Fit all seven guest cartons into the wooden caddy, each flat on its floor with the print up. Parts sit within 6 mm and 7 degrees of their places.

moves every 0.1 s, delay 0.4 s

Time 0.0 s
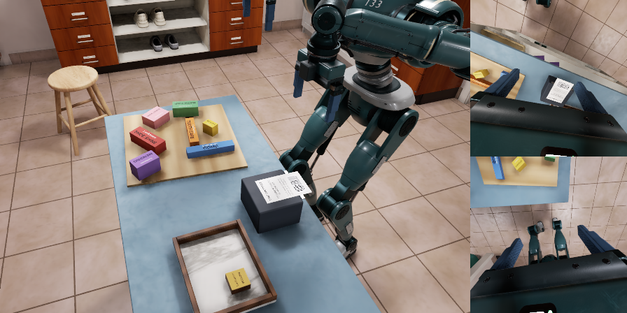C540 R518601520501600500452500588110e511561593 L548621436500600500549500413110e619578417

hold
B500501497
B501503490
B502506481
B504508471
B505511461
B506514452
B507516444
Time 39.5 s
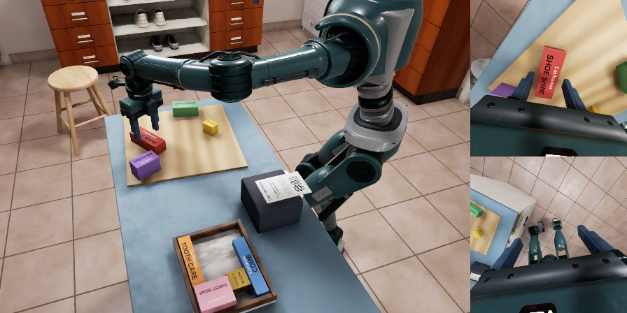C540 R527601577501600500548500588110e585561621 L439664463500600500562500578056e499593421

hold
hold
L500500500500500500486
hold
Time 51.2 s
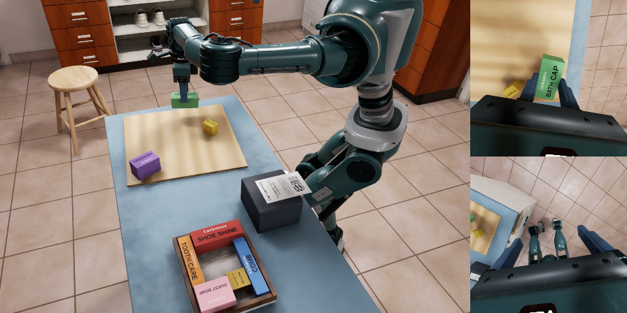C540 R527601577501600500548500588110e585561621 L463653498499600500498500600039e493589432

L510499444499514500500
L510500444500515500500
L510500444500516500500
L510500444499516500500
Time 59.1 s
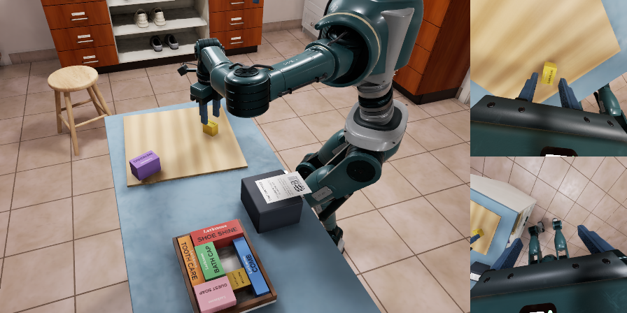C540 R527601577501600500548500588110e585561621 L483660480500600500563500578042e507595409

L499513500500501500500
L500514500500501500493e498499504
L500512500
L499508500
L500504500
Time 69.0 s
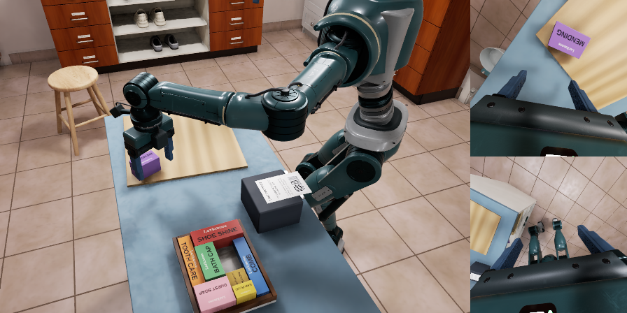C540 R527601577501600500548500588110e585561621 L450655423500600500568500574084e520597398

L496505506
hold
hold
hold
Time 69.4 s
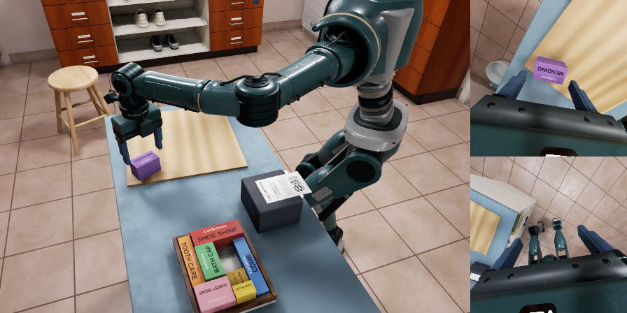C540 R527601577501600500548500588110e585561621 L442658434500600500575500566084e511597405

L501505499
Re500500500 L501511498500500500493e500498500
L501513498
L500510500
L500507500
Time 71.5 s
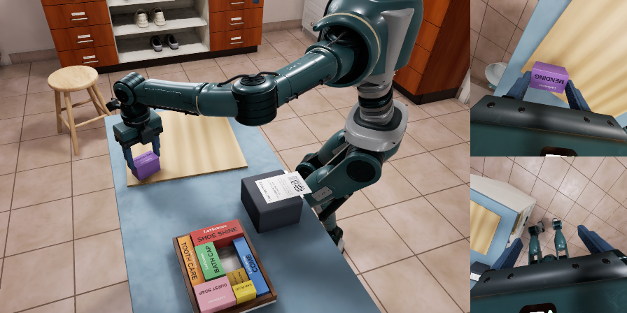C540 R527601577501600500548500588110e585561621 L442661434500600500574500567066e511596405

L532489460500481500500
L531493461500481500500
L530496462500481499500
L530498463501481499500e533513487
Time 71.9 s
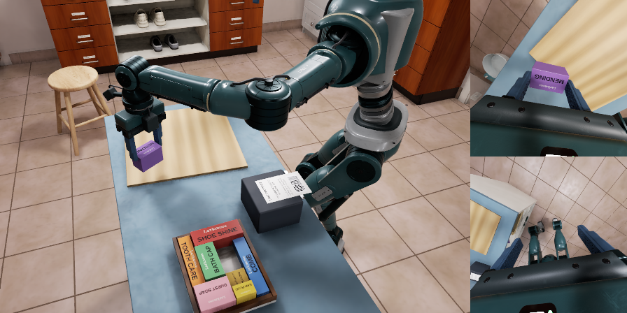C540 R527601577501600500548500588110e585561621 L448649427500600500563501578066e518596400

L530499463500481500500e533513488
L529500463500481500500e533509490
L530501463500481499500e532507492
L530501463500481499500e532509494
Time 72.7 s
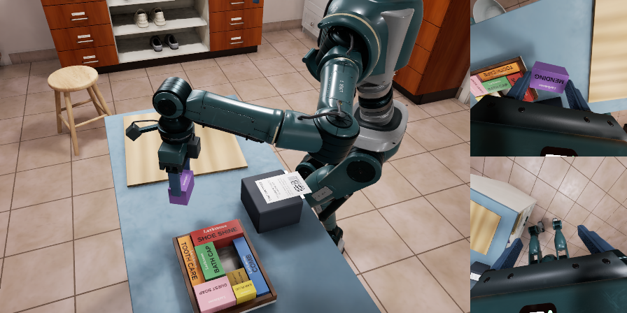C540 R527601577501600500548500588110e585561621 L474646395500600500512500599066e547604386

L530506462499485500500e527491499
L525507468499488500500e521494500
L517509479500492500500e514500501
L510511488
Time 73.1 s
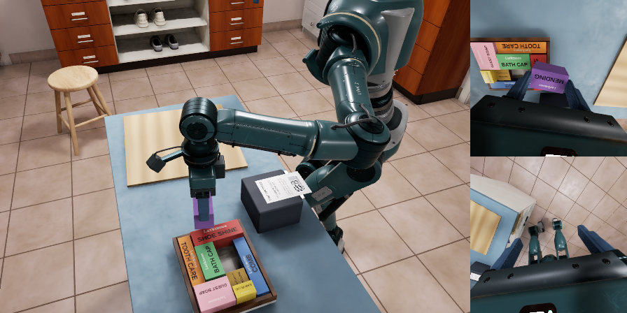C540 R527601577501600500548500588110e585561621 L489646376500600501481499598066e564604384

L503507495500499500500
hold
L500500501
hold
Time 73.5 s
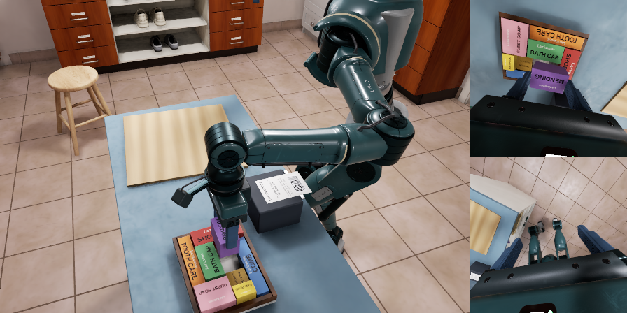C540 R527601577501600500548500588110e585561621 L498649365500600500466500594066e570603384

hold
L500502500499500500500
L500504499
L500505500
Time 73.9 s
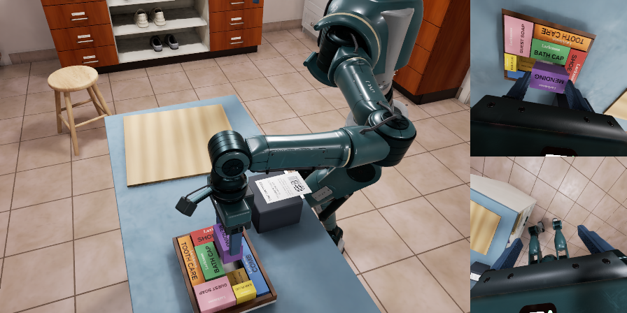C540 R527601577501600500548500588110e585561621 L499651364500600500466500594066e570603384

L500505500
L500506500
L500507500
L500511500
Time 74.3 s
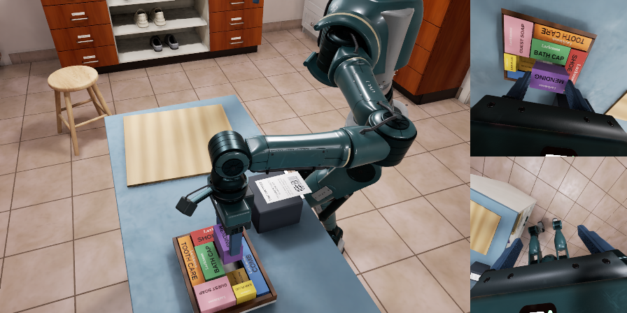C540 R527601577501600500548500588110e585561621 L499652363500600499466501594066e570603384

L500514500
L500514500
L500512500
L500509500e498505500
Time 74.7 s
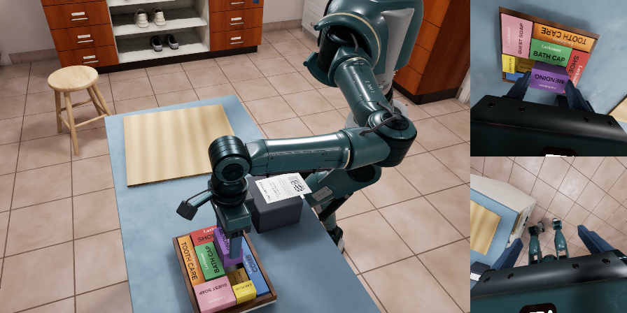C540 R527601577501600500548500588110e585561621 L499655364500600499466501594066e571604384

L500506500
L500504500
L500503500
hold
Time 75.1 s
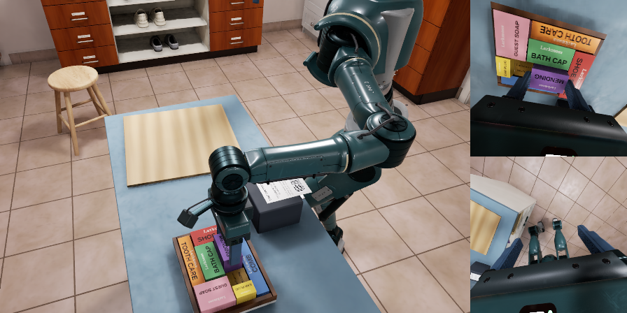C540 R527601577501600500548500588110e585561621 L499661363500600499466501594066e571605384

hold
L500501500500500500510
hold
hold
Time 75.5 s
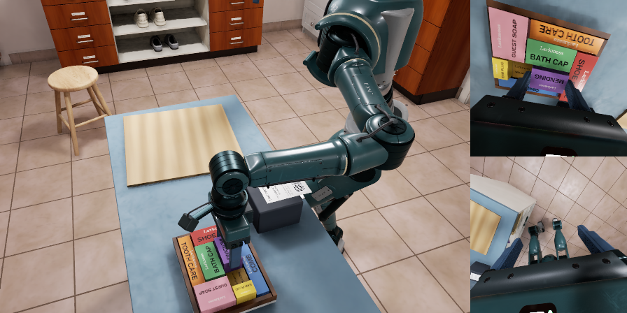C540 R527601577501600500548500588110e585561621 L499662364500600499465501594066e571605384

hold
hold
hold
L500491500
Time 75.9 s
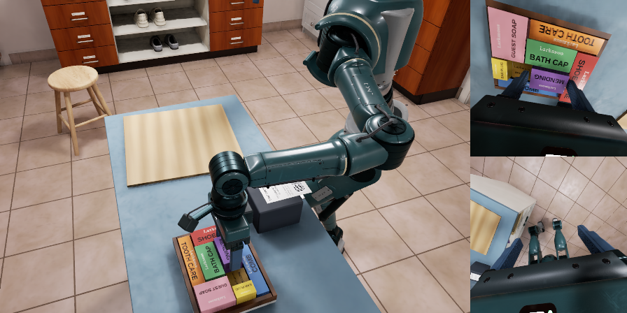C540 R527601577501600500548500588110e585561621 L499663364500600499465501594076e571605384

L500481500
L501467501
L503457504500500500507e500492499
L508453510e507488500
Re501499500 L513455516500500499508e513475501
L516463521e519466503
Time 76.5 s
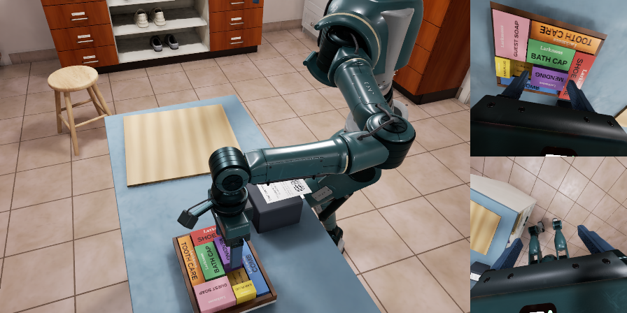C540 R527601577501600500548500588110e585561621 L499657363500600499465501594076e571603384

L516473523500500499507e519474504
L512483519e513489503
L509490513
L504496506
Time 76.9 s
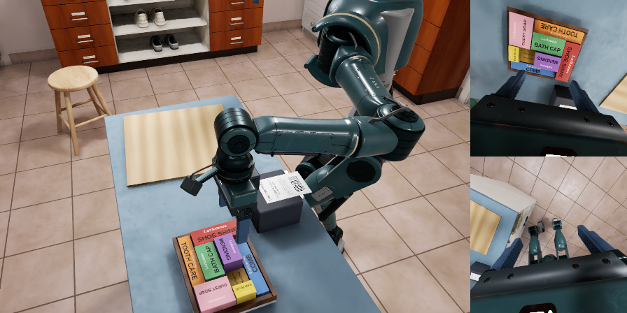C540 R527601577501600500548500588110e585561621 L503638368500600499466501594089e576594385

hold
L500500500
hold
hold
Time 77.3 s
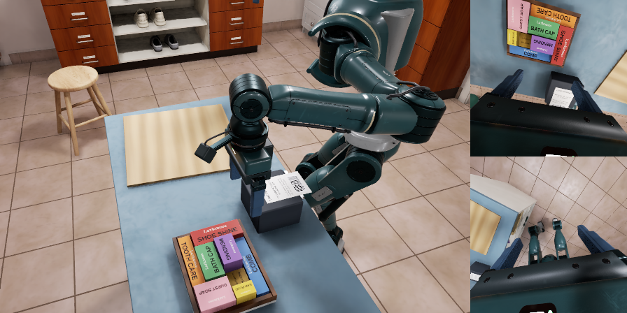C540 R527601577501600500548500588110e585561621 L507631375500600499465502594096e580591386

hold
hold
hold
hold
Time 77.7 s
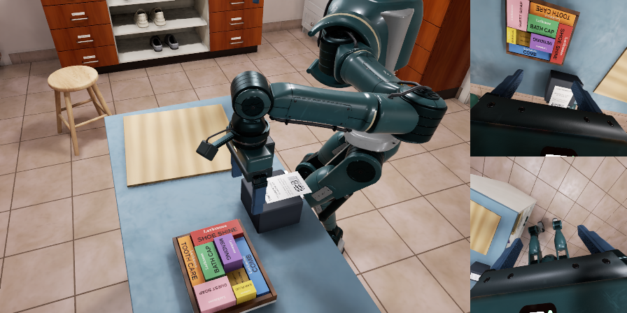C540 R527601577501600500548500588110e585561621 L507631376501600499465501594096e580591386

hold
hold
hold
hold
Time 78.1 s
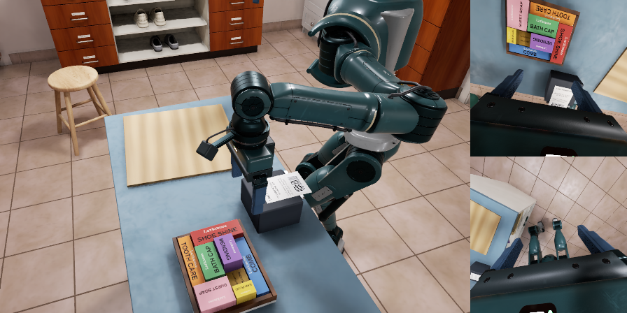C540 R527601577501600500548500588110e585561621 L507631376501600499465501594096e580591386

done
